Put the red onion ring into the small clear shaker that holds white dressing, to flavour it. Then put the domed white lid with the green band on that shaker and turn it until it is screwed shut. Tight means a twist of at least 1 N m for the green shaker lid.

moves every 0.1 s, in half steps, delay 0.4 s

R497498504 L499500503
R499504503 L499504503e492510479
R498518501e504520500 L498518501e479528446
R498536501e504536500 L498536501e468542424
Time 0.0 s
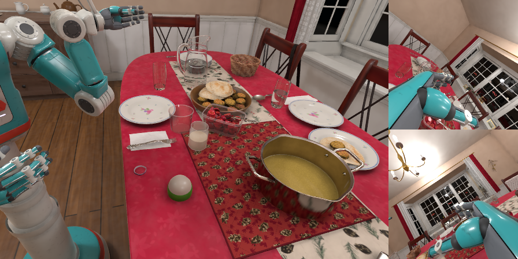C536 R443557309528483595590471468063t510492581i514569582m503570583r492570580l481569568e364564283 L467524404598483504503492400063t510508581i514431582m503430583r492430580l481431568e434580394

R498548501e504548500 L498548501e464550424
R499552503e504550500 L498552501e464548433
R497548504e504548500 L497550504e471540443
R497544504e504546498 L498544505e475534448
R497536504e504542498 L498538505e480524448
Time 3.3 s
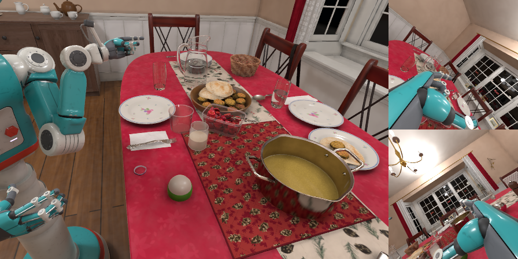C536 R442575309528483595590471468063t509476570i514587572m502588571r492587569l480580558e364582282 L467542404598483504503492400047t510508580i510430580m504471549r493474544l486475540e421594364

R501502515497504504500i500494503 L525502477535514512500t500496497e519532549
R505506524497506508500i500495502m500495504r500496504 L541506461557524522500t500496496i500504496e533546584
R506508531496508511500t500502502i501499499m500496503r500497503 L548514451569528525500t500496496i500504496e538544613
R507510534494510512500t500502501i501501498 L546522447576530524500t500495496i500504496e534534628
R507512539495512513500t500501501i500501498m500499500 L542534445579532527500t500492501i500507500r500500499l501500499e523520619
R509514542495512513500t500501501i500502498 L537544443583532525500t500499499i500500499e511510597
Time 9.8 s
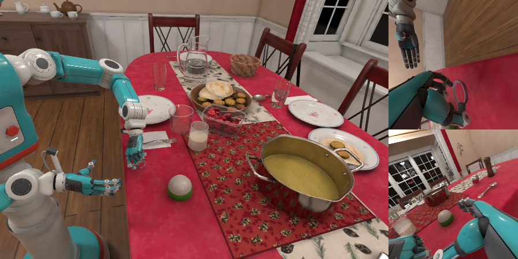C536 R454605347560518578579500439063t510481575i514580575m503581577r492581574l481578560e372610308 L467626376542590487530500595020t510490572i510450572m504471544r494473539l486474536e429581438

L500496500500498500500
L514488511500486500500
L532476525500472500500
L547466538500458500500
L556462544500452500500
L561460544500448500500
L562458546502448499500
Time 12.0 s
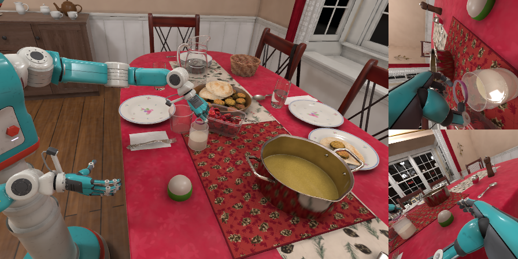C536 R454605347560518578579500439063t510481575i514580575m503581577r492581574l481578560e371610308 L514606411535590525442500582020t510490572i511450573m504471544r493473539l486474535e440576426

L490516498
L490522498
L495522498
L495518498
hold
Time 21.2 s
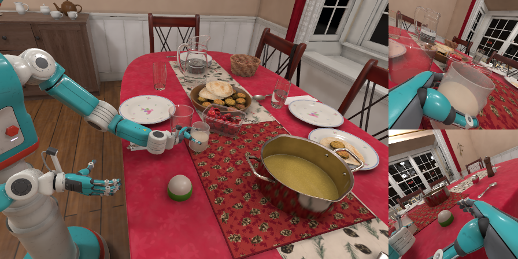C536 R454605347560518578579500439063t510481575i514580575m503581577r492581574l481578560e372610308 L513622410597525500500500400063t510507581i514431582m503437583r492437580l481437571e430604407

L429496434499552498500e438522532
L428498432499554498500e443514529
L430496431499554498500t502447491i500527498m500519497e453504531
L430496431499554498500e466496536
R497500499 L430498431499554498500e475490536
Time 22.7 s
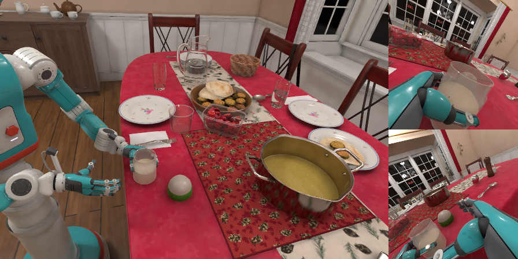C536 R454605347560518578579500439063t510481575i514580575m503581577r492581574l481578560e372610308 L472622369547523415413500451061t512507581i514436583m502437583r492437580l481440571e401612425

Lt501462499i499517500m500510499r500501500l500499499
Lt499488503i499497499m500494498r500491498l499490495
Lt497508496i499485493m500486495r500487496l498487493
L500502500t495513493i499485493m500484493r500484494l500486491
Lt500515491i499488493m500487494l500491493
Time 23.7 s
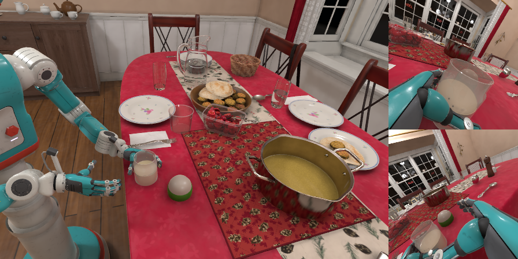C536 R454605347560518578579500439063t510481575i514580575m503581577r492581574l481578560e372610308 L472624369547524415412500452063t511518576i514420575m503420576r492420574l481424562e400612424

L483460530e503474543
L484436527499500498500e514462553
L486424518e526460550
R500502500 L500424509504498500500
R507522510 L543438511524484504500
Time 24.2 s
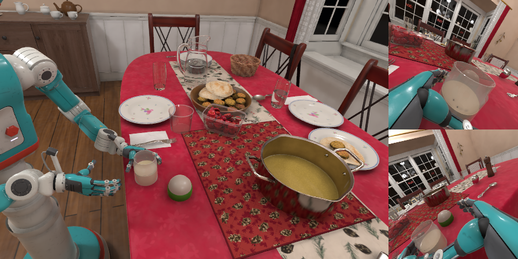C536 R454605347560518578579500439063t510481575i514580575m503581577r492581574l481578560e372610308 L471623371547524415412500452063t510519575i514419575m503419576r492419573l481422560e399611427

R517544521500502500500 L589454515548470508500
R525556530 L608470509564468518500
R531556536 L601480494571476528500
R535546545 L583494470571492537500
R537534551 L566508447570508544500
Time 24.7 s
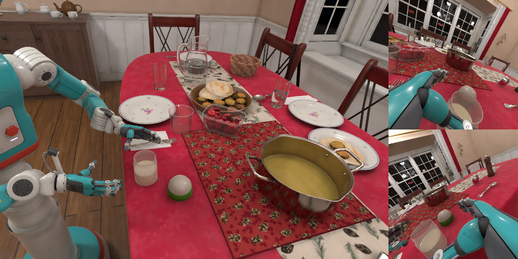C536 R455607348560518578579500439063t510481575i514580575m503581577r492581574l481578560e372611309 L473606376550529419415502448063t510519575i514419575m503419576r492419573l481422560e408601437

R538524553e543492562 L547524431568524550500
R534518548e542486555 L528534423566536551500
R527512538499500498500e533486546 L510534427561546549500
R516508525e525488535 L497526437554546543500
R506504513 L494514463533530527500
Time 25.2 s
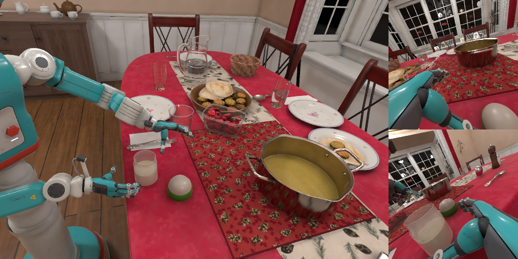C536 R464620358561518577579500438063t510481575i514580575m503581577r492581574l481578560e378614325 L497605373543581460419515443063t510519575i514419575m503419576r492419573l481422560e436594418

L494504487513512509500
hold
hold
R497498499
hold
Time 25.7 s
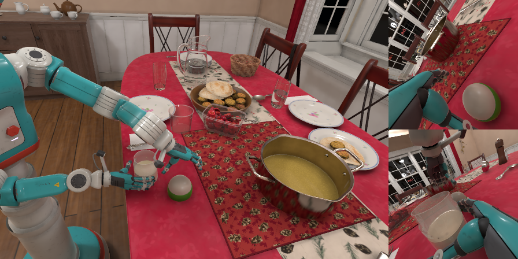C536 R470623367561517577579500438063t510481575i514580575m503581577r492581574l481578560e384612336 L499613357500600499402500478063t510519575i514419575m503419576r492419573l481422560e444584393

hold
L497500499
hold
hold
hold
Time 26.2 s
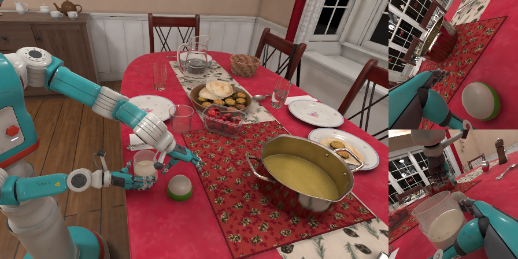C536 R470623367561518577579500438063t510481575i514580575m503581577r492581574l481578560e384612336 L499614357499600500402499479063t510519575i514419575m503419576r492419573l481422560e444584393

Rt500504502i500497502m500494503r500494503l501496504 L494524501t500496502i500502501m500502501r500502502l500501501
Rt500505503i500497503 L493552499499500498500t501484507i500508504m500506502
Rl500496503 L493564499t500496502i500503501m500502500
Ri500497502r500499501 L495562498t501483505i500509503m500505501
Rt500507503i500495502m500497501 L495550498t500507497i500497499m500498500
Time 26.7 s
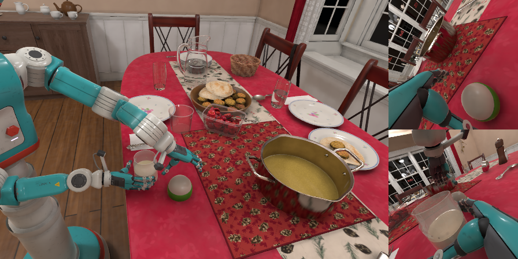C536 R470623367561518577578500438063t510481575i514580575m503581577r492581574l481578560e384612336 L500614357499600500402499479063t510519575i514419575m503419576r492419573l481422560e444584393

Rt500498499i500498501m500500501 L496534500
Rt500504501i500497501m500499500 L496518502t500512495
Rt500518503i500490503m500495501 Lt500505498
Rt500499500i500501500m500501500
Rt500494498
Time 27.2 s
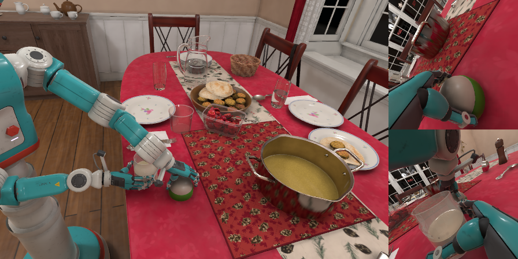C536 R470623367561518577578500438063t510487579i513575579m503575580r492576577l481573564e384612336 L499629357500600500402500479063t510506581i513427579m503424578r492421575l481423561e441589390

Rt500489496i501506498 L494496501
Rt500496498i500502499m500501499
hold
hold
hold
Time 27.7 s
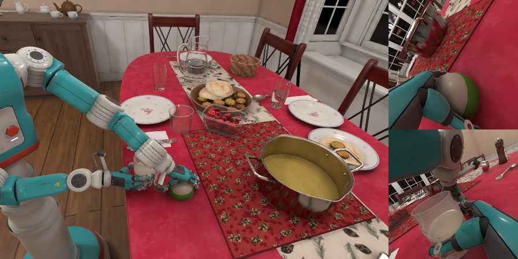C536 R470623367561518577578500438063t510491580i514573580m503574580r492576577l481574564e384612336 L499631357500600500402500479063t510517577i514422577m503421578r492421575l481423561e441589390

hold
hold
L494496501
hold
hold
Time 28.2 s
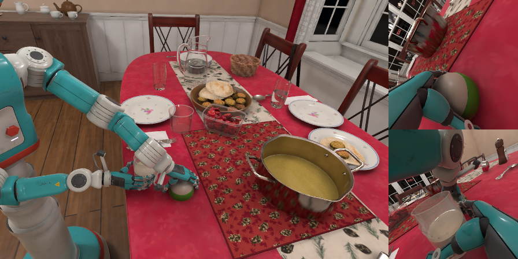C536 R470623367561518577578500438063t510487578i514575579m503575580r492576577l481574564e384612336 L499631357500600500402500479063t510517577i514422577m503421578r492421575l481423561e441589390

hold
Lt500494503i500505503m500505503r500506503l500504504
hold
Li500505503m500505503r500505503l501505504
Li500505503m500505503r500504503l501505504
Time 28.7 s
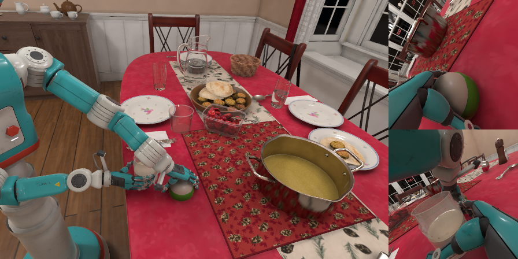C536 R470623367561518577578500438063t510487578i514575579m503575580r492576577l481574564e384612336 L499631357500600500402500479063t510517577i514422577m503421578r492421575l481423561e441590390

Lt499500500i500501501m500505502r500504502l500507504
Lt500504498m500506502r500506501
Lm500506501r500506500l500503502
Lt501500500i500502501m499500500r499505500l500502501
Lt500486505i500507503m500499500
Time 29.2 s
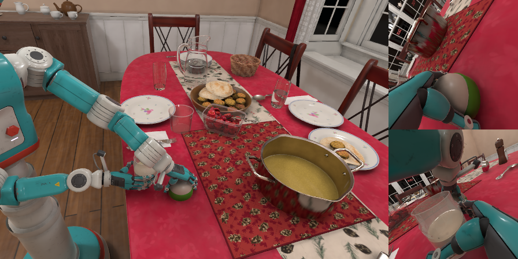C536 R470623367561518577578500438063t510487578i514575579m503575580r492576577l481574564e384612336 L499631357500600500402500479063t510512579i514426580m503427581r492427579l482428566e441590390

Lt500484505r500501500
L495490503500496500500t499488503m500502500r500503500
L495476503500488500500t499491502m500503500r501504501
L492452502500476500500i500507502m500505500r501506501
L488428503500464500500t498491502i500509503m500505501
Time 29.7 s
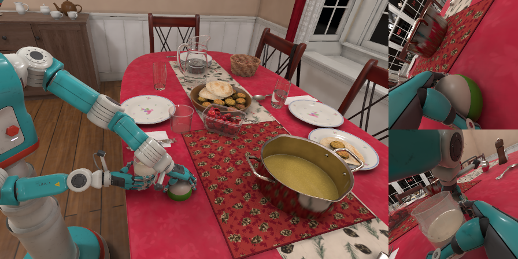C536 R470623367561518577578500438063t510487578i514575579m503575580r492576577l481574564e384612336 L499631357500600500402500479063t510513579i514428581m503430583r492434580l482435569e441589390

L485410505500454500500t498489502m500505501
L483400506500448500500t497487502m500506501
L477406508500442500500t498485502i499510503
L467426514500438500500
L463454515500444500500t498483502i499512503m500506501r501506501e504472485
